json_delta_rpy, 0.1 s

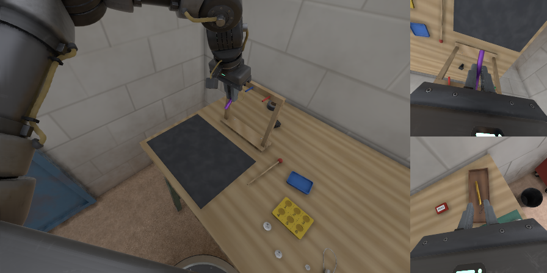R 178 -897 169, 35 -47 -81, -80 -60 0, 24. L 597 26 264, 24 -16 -96, 56 83 0, 11. Camera 126 16 597, 65 13 -75, 20 -98 0

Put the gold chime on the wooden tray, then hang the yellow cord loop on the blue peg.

{"left": {"position": {"x": 8.4, "y": -5.6, "z": 0.0}, "rotation": {"roll": -0.5, "pitch": -0.1, "yaw": 0.0}, "grip": 0.00}}
